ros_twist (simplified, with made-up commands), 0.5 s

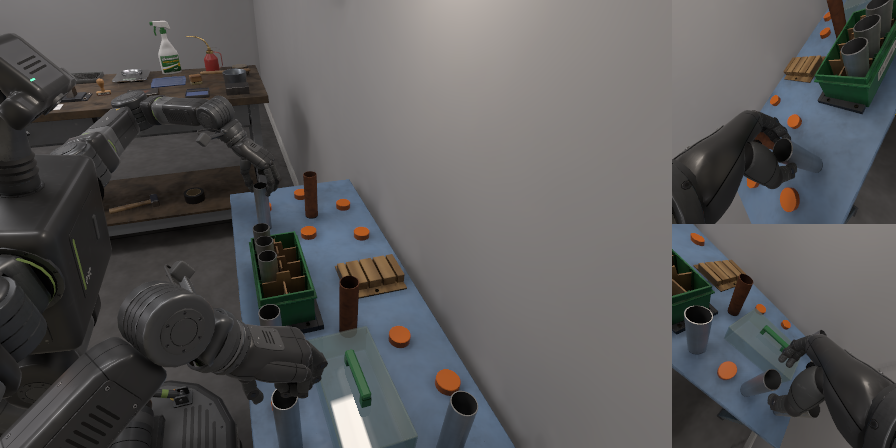R 406 -345 172, 0 0 -100, 98 17 0, 51, tips 15 13 124, 24 80 126, 6 80 125, -10 41 66, -22 39 59. L 438 279 128, 1 0 -100, -87 49 0, 31, tips 15 -24 124, 24 -71 125, 6 -70 125, -10 -40 61, -21 -40 55. Base. Camera 398 -667 659, 21 79 -57, 97 -26 0

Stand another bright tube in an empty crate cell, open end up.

right_twist: {linear: {x: 0.000, y: 0.001, z: 0.000}, angular: {x: 0.00, y: 0.00, z: 0.00}}
right_gripper: {position: 0.052}
right_thumb: {thumb_x: 0.000, thumb_y: 0.000, thumb_z: 0.000}
right_index: {index_x: 0.000, index_y: 0.000, index_z: 0.000}
right_middle: {middle_x: 0.000, middle_y: 0.000, middle_z: 0.000}
right_ring: {ring_x: 0.000, ring_y: 0.000, ring_z: 0.000}
right_little: {little_x: 0.000, little_y: 0.000, little_z: 0.000}
left_twist: {linear: {x: -0.001, y: -0.029, z: 0.176}, angular: {x: 0.00, y: 0.01, z: 0.00}}
left_gripper: {position: 0.016}
left_thumb: {thumb_x: 0.001, thumb_y: -0.013, thumb_z: -0.003}
left_index: {index_x: -0.002, index_y: 0.006, index_z: 0.000}
left_middle: {middle_x: 0.000, middle_y: 0.003, middle_z: -0.001}
left_ring: {ring_x: 0.000, ring_y: -0.002, ring_z: -0.006}
left_little: {little_x: -0.002, little_y: -0.001, little_z: -0.006}
cmd_vel: {linear: {x: 0.000, y: 0.000}, angular: {z: 0.000}}
